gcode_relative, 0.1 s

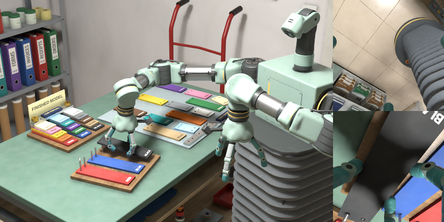R 532 -367 895, 4 -12 -99, 82 57 -4, 65, tips 0 -46 146, 32 21 146, -31 21 146. L 427 149 1050, 0 0 -100, 0 -100 0, 142, tips 0 82 147, 71 -41 147, -71 -41 147. Base. Camera 1285 1147 1840, -48 -77 -43, -85 53 -1

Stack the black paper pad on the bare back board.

T1 G91 G1 X0.0 Y-0.1 Z1.7 A1.1 B0.4 C0.0 S50.5
